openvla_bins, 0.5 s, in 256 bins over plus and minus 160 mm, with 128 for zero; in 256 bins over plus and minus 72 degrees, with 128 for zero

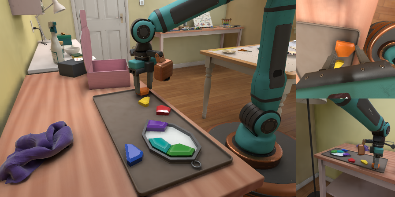R -18 -42 821, 2 91 40, 72 -29 63, 57. Camera 326, -1 -91 -40

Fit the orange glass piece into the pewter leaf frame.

140 147 44 129 142 134 119
